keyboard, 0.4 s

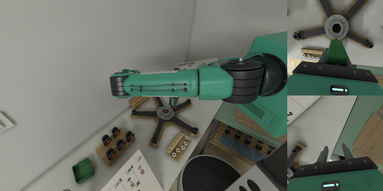R 598 685 833, 0 100 0, 99 0 -17, 47. L 181 632 666, -1 100 1, 70 0 71, 42. Base. Camera 852, -3 65 76, 100 5 0

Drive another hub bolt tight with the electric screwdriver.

L> w1 e1 x10
